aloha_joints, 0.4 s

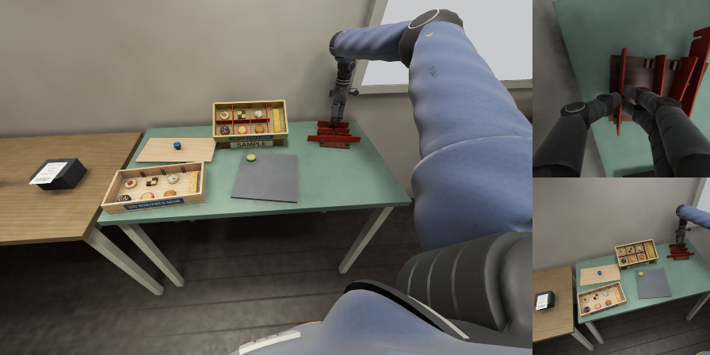R joints 105 45 -138 45 -74 35 -59, 865 -759 48, -7 3 -100, -85 52 7, 0, tips 0 -11 177, 15 11 178, -15 10 179. Torso joints 635. Base. Camera 130 -42 631, 63 -29 -72, -42 -91 0
[1.833, 0.779, -2.405, 0.787, -1.290, 0.606, -1.023, 0.00, 0.000, -0.011, 0.177, 0.015, 0.011, 0.178, -0.015, 0.010, 0.179, 0.635, 0.000, 0.000, 0.000]

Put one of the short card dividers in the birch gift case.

[1.841, 0.781, -2.405, 0.793, -1.296, 0.604, -1.023, 0.00, 0.000, 0.004, 0.170, 0.015, -0.001, 0.173, -0.015, -0.002, 0.173, 0.635, 0.000, 0.000, 0.000]
